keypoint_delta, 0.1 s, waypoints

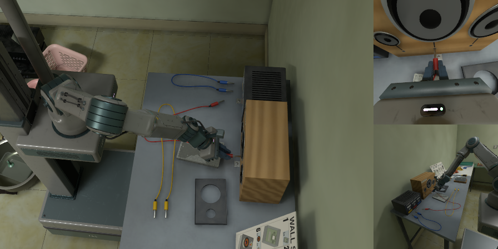R 109 1397 683, 65 76 -6, -9 0 -100, 13. Camera 2252, -2 86 50, 100 3 0

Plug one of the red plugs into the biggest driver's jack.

R514500497500500490502500515
